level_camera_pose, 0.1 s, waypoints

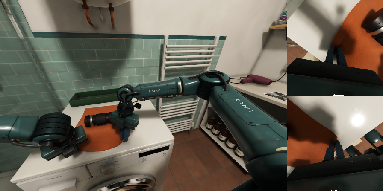R -87 371 288, -9 97 -22, 92 0 -38, 9. L -283 370 238, -30 90 32, 74 0 67, 11. Base. Camera 386, 0 47 88, 100 0 0
R478593322491597478592500462009 L429593309470590532574500567011 B500500500

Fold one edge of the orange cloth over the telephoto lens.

R478594322491597478592500462006 L429594310471591531574500567008
